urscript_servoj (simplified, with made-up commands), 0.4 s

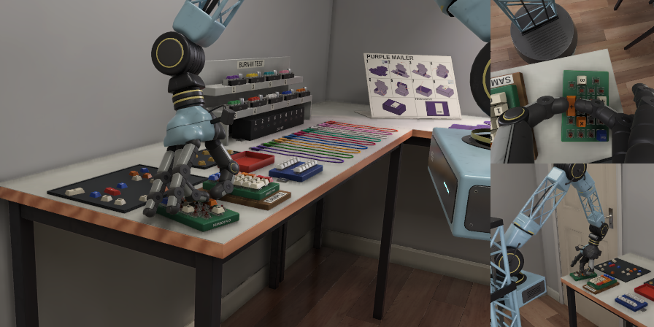R joints 27 39 23 114 -6 50 -62, 562 -38 28, -32 21 -93, 52 86 2, 8, tips 0 -18 158, 30 110 168, 0 14 160, -30 116 164. Torso joints 454. Camera 286 900 340, 21 -95 -24, -97 -23 4
servoj([0.4796, 0.6794, 0.3979, 1.9889, -0.0986, 0.8682, -1.0751])
rq_move(241)
set_thumb([0.000, -0.018, 0.158])
set_index([0.030, 0.110, 0.168])
set_middle([0.000, 0.014, 0.160])
set_ring([-0.030, 0.116, 0.164])
set_torso([0.454])

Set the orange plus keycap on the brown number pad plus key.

servoj([0.4841, 0.6676, 0.4018, 1.9800, -0.0943, 0.8889, -1.0784])
rq_move(248)
set_thumb([0.000, -0.016, 0.157])
set_index([0.030, 0.111, 0.168])
set_middle([0.000, 0.011, 0.158])
set_ring([-0.030, 0.117, 0.164])
